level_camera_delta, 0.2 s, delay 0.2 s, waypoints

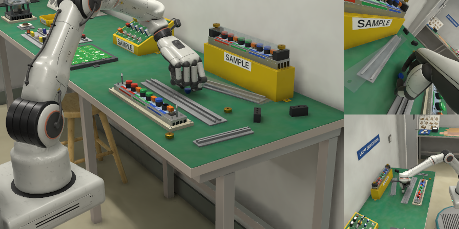R 34 678 1782, 3 100 -2, 72 -4 -69, 17, tips 24 40 155, 24 94 157, 9 62 105, -14 57 94, -31 55 85. Base. Camera 688, -1 39 92, 100 3 0

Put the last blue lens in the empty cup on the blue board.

R500509499499499500493t500505500i500495500m500499500r500500500l500500500 B501500500
